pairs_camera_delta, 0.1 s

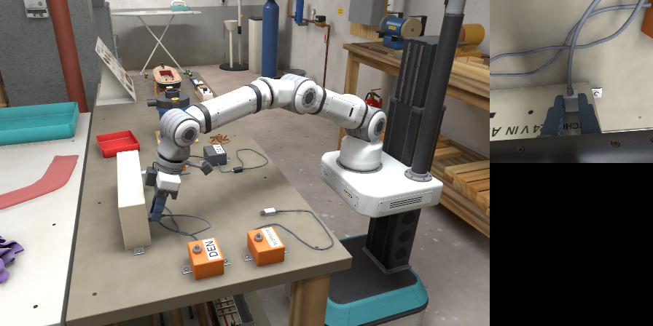R -214 121 930, -31 89 33, 30 42 -86, 17. Base. Camera 1414, 0 -89 -45

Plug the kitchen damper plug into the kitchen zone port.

position x=-8 y=+1 z=-2 rotation rx=-0.3 ry=-0.4 rz=+0.8 grip=-17 | base forward=+0 left=+0 turn_left=+0.0
